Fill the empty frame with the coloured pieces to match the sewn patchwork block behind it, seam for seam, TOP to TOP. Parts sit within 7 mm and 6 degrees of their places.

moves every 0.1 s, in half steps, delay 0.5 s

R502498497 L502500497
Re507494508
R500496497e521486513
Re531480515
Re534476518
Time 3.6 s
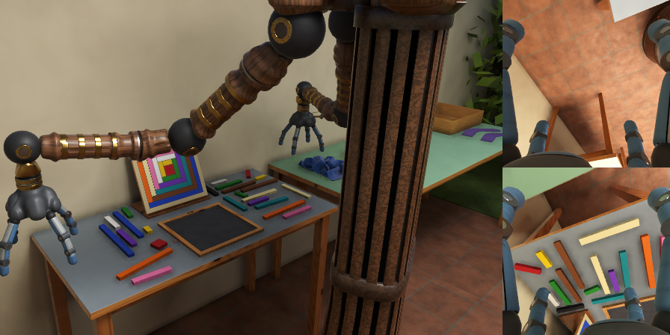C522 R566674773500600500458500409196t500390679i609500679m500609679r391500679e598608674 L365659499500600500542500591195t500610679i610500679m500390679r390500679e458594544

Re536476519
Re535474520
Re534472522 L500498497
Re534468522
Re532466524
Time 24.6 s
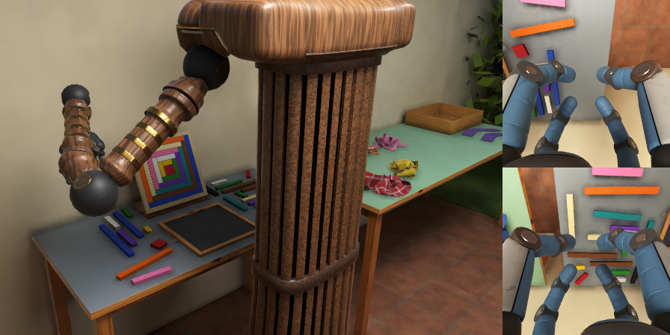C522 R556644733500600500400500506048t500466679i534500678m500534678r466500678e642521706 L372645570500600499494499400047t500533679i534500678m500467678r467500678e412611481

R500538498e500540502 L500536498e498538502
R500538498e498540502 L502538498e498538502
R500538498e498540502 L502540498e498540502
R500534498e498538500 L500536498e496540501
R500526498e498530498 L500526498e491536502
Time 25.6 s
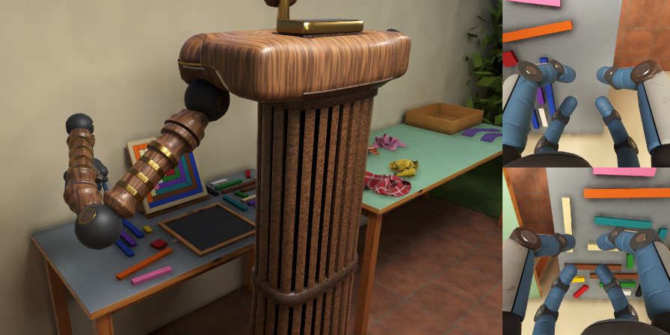C522 R556666733500600500400500506048t500466679i534500678m500534678r466500678e642543706 L372666570500600499494499400047t500533679i534500678m500467678r467500678e412633481

hold
E502500
E519498
E548496
E578493
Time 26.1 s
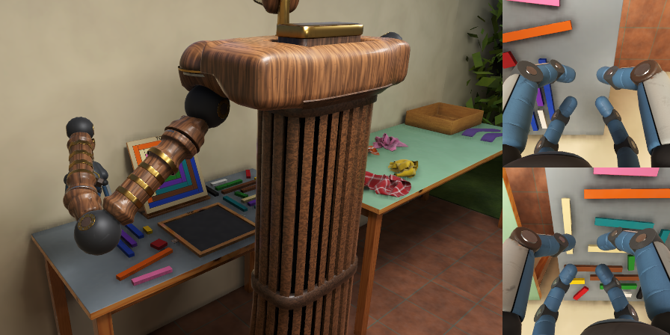C522 R556668733500600500400500506048t500466679i534500678m500534678r466500678e642545705 L372668570500600499494499400047t500533679i534500678m500467678r467500678e411636481

E595492
E592492
E567494
hold
hold
hold
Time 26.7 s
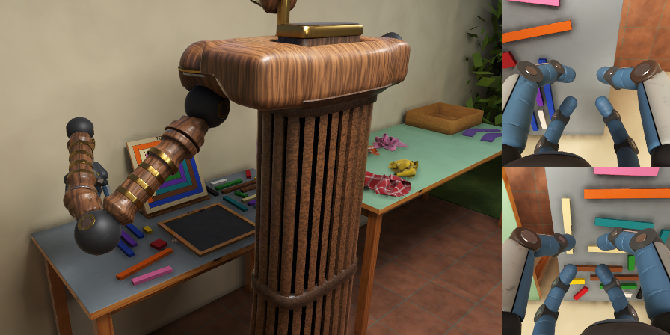C522 R556668733500600500400500506048t500466679i534500678m500534678r466500678e642545705 L372668570500600499494499400047t500533679i534500678m500467678r467500678e411636481

hold
hold
hold
R501502496 L503502500
R496516486 L502510513e487486499
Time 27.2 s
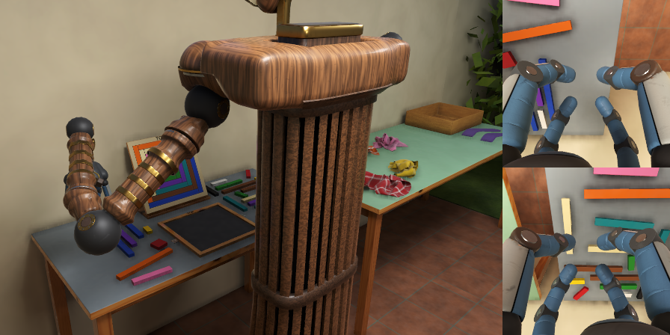C522 R556668733500600500400500506048t500466679i534500678m500534678r466500678e642545705 L372668570500600499494499400047t500533679i534500678m500467678r467500678e411636481

R490534475 L502520528503500500500e473468497
R482558460 L502534552e453452501
R478576446 L501548571506498500500e440442511
R477584439 L502554579507496498500e438446522
R477586439 L502554579508496500500e453482538
R477586439 L505552579508498500500e472522550
R478586438 L505554579510498498500e484542558
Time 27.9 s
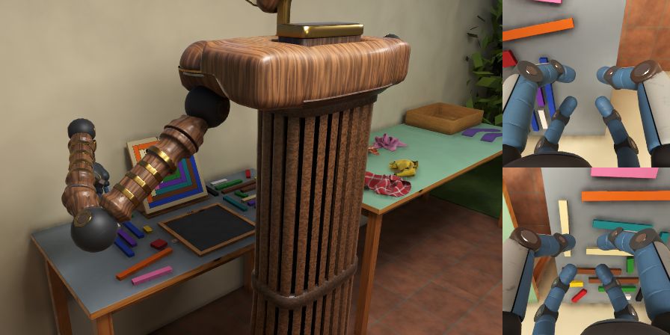C522 R555672730500600500400500506048t500466679i534500678m500534678r466500678e641548707 L372671573500600500494500400047t500533679i534500678m500467678r467500678e408633481

R476584436500498500500 L503556581510498498500e488544559
R478580440 L502556582510496501500
R482564454 L503554583508496500500
R488544468 L503554581508498500500
R496522483 L502554579507498501500
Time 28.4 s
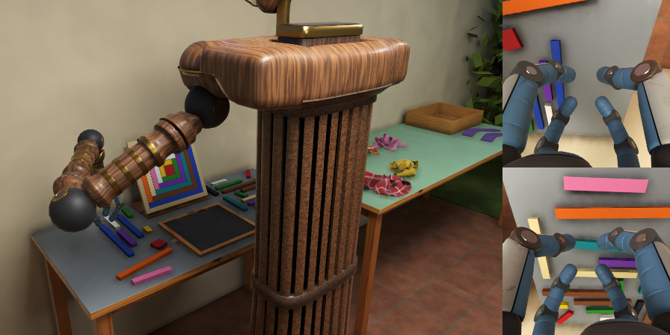C522 R549695715500600500400500506048t500466679i534500678m500534678r466500678e638570715 L372685594501600504497504400047t500533679i534500678m500467678r467500678e394626490

L504552573507498501500
L503540559507498501500
R500498497 L502526540
L501512517
L502502504
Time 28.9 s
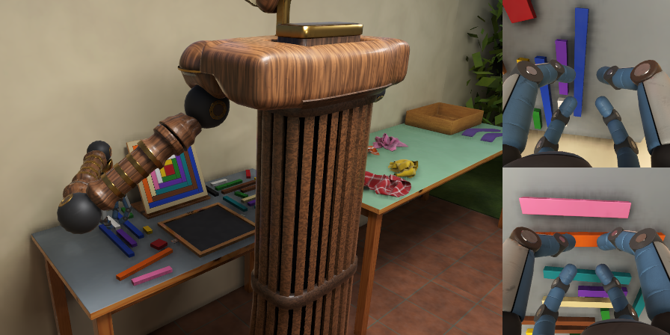C522 R543714702501600500400501505048t500466679i534500678m500534678r466500678e633593717 L372700617502599511499511401047t500533679i534500678m500467678r467500678e391637507

hold
R501498499
hold
hold
R503500500 L500500500
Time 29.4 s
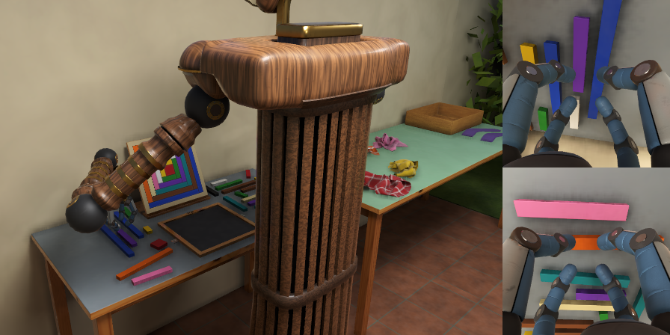C522 R543715701500600500400500505048t500466679i534500678m500534678r466500678e632594717 L373710631502599514500514401047t500533679i534500678m500467678r467500678e390642518

R501500501
L500498500
hold
hold
hold
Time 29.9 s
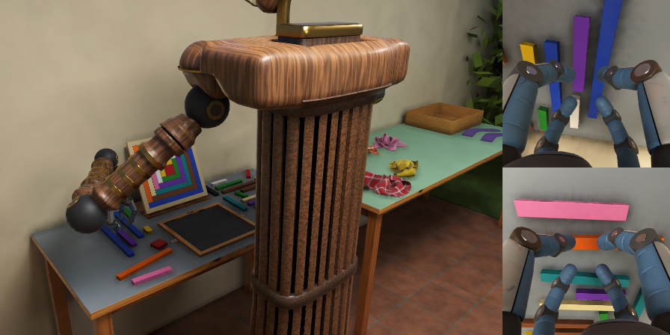C522 R543715701500600500400500505048t500466679i534500678m500534678r466500678e633594717 L373710631502599515501515401047t500533679i534500678m500467678r467500678e391643518

Lt500497500i500500501m500500501r500500501
Lt500483500i499498505m500501505r501499505
Lt500459493i498497508m499502508r502498508
Lt500449484i498496508m499502509r502497509
Lt500460483i498496505
Lt500478488i502498503r499498503
Lt500491494i498499501r502499500
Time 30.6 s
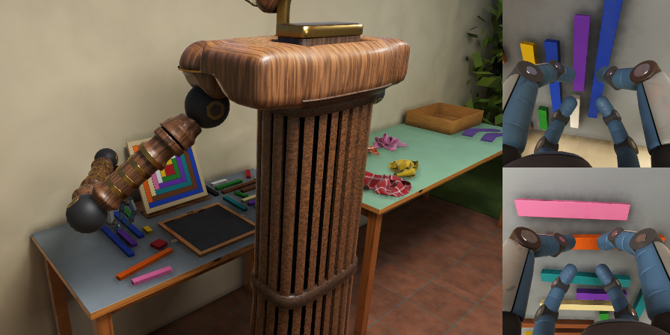C522 R543715702500600500400500505048t500466679i534500678m500534678r466500678e633594717 L373710631502599515501515401045t500531679i534500679m500466679r466500679e390643518

Lt500498499i496500499r503500499
Lt500504503i491502491m500513490r511501490
Lt500511508i493504472m501507471r506503471
Lt500521513i502504452m501500451r496503451
Lt500520513i512503454m501494450r489502458
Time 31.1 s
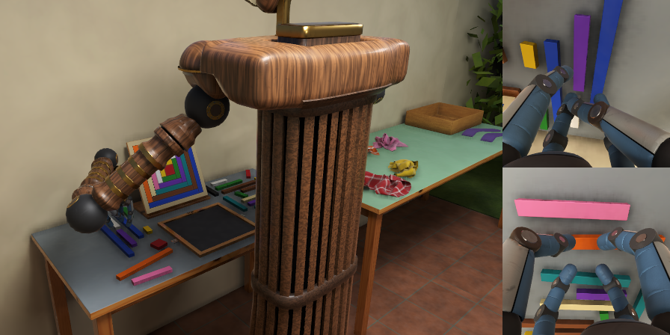C522 R543715702500600500400500505048t500466679i534500678m500534678r466500678e633594717 L373710631502599515501515401000t500476664i535495690m499467690r465497690e390643518

Lt500521513i511501476m501501462
Lt500511506i507501494m500495490r493500493
Lt500506503i503500496m500497497r496500496
Li502500496m500499498r497500496
L500508497500500497500t500501501
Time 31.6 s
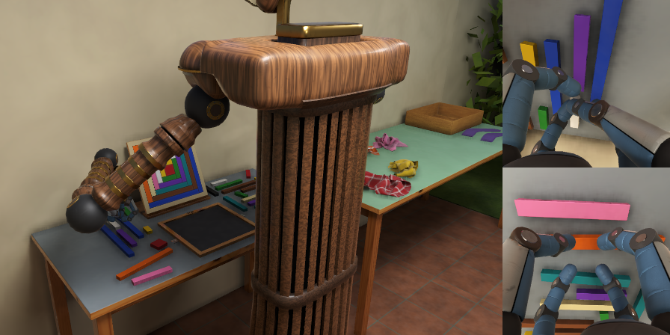C522 R543715702500600500400500505048t500466679i534500678m500534678r466500678e633594717 L373710631502599515501515401000t500482668i523499650m500466660r476499650e390643518

L500526497497500495500
L500542497495500490500
L499552499494500486500
L497548497494500489500e493504526
L500534497497502495500
